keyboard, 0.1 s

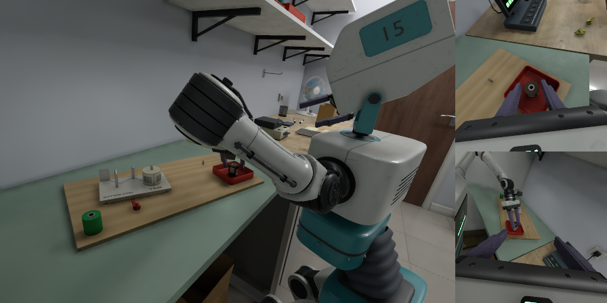R 342 142 861, -94 34 -10, -22 -33 92, 128. L 55 343 758, 12 77 62, 98 0 -19, 53. Base. Camera 402, 3 36 93, 100 -9 0

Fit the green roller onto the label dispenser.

L> a5 r21 s8 q2
